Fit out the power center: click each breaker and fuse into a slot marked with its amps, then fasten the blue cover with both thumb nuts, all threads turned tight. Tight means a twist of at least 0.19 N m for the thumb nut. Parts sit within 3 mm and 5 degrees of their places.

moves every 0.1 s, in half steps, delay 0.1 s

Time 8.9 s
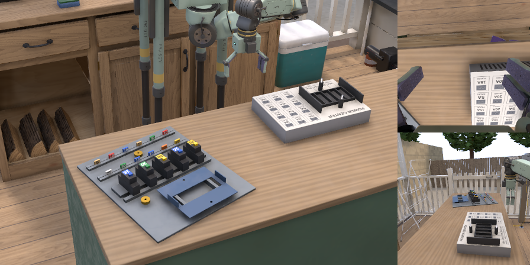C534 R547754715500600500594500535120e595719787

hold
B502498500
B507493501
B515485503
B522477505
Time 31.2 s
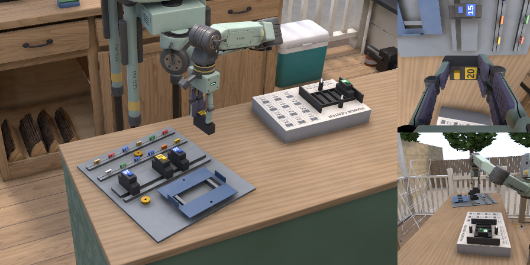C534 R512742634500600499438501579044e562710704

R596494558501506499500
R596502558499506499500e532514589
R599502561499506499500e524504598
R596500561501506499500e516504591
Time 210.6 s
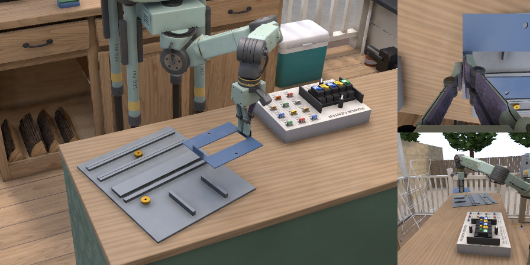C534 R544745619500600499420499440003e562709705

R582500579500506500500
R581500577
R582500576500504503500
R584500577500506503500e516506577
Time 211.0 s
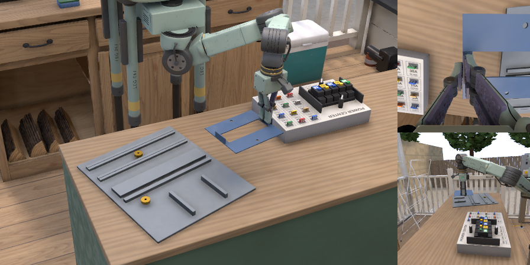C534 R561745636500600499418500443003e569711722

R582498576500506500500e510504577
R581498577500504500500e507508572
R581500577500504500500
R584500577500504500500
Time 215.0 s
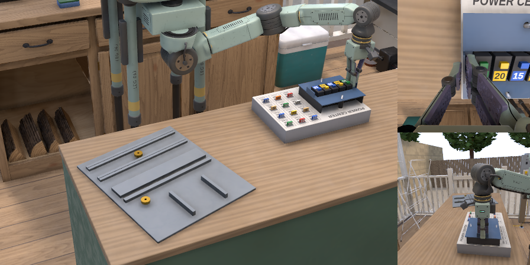C534 R643758715498600499409498459009e572724763

R499494499
R500484500
R500476500
R499470499
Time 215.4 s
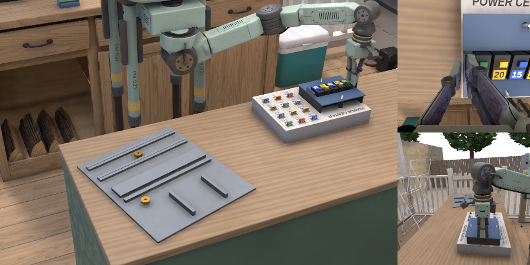C534 R643757715497600499409497459007e572724762

R499464499
R497460497
R490460493
R466464474
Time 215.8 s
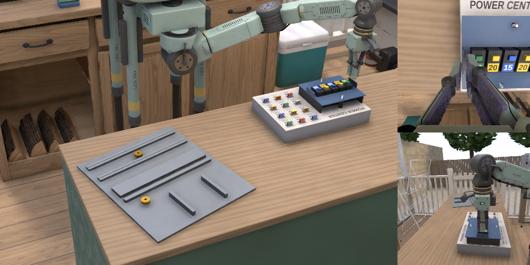C534 R642750715497600498409497459007e572720760

R443468456501498499531
R424478441
R415488433500498500500
R414498431
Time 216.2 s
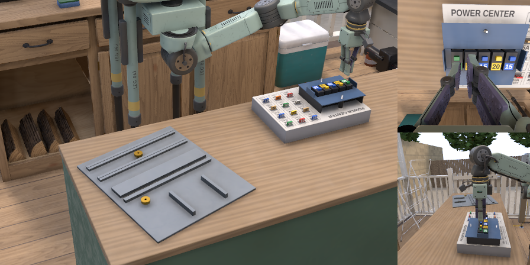C534 R632743706498600499409498458012e570717762

R409500430499498501500
R411500431
R409500430500498500500
R408500429
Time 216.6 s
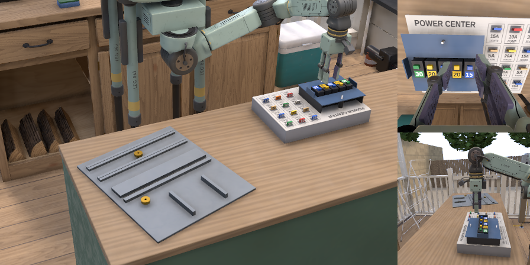C534 R614743692499600499410498457038e569715763

R409500430500498503500
R411500429499496501500
R411500429
R409500430
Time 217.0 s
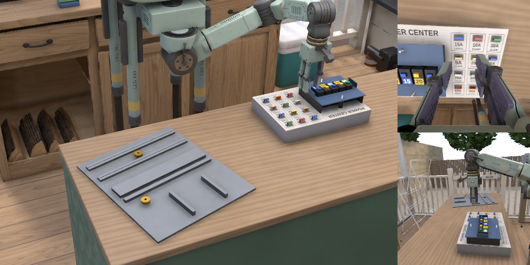C534 R595743677499600499411499455038e569713758

R412500433500498503500
R414500431
R412500430500498500500
R411502431
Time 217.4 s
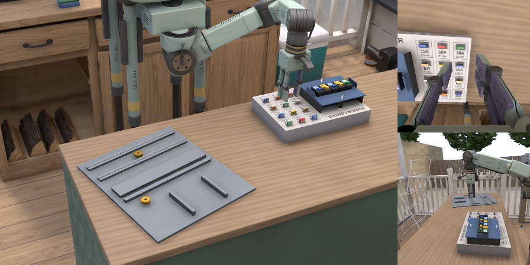C534 R577743662498600499411498454038e569709748

R409500430500498500500
R414500431e493490431
R412500430499498501500e500510418
R411500431e495512417
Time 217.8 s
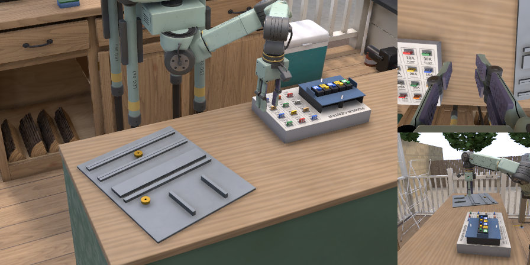C534 R558743647499600500412499453038e568705734

R411500431499498499500e483500419
R411500431499498499500e474492419
R409500430500498500500e475510409
R412500430499498501500e471514408
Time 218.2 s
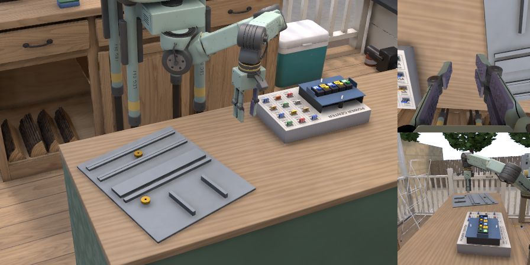C534 R540743633500600500412499452038e565706716

R411500429499498501500e461504412
R412500433500498500500e451494420
R411500431499498499500
R411502431499498499500
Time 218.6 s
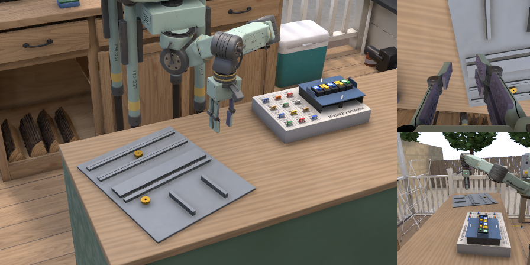C534 R522743618499600500413499450038e557707697

R411500431
R414498431499498501500
R414500431
R411500429499498499500
